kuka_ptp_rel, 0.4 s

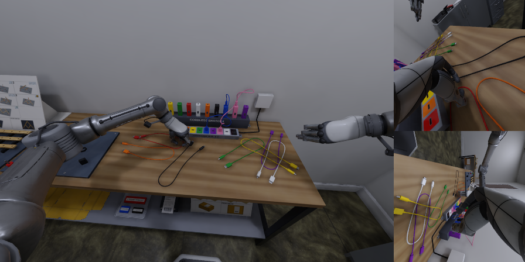R joints 45 103 -48 117 152 -40 -126, 549 -366 187, 70 26 -67, -34 94 0, 15, tips 15 29 134, 17 72 135, 7 47 81, -11 43 72. L joints 58 47 -56 95 102 -70 -54, 618 126 17, 0 0 -100, 24 97 0, 10, tips 17 -32 122, 18 -70 124, 7 -46 80, -11 -43 72. Torso joints 652. Base. Head 4 42. Camera 139 5 557, 74 6 -67, 7 -100 0

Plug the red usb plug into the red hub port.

R: PTP_REL {A1 0.03, A2 -0.05, A3 0.00, A4 -0.03, A5 -0.06, A6 -0.02, A7 0.07}
R: GRIP(15.3)
L: PTP_REL {A1 3.12, A2 1.90, A3 2.50, A4 2.21, A5 2.72, A6 -3.08, A7 3.24}
L: GRIP(9.7)
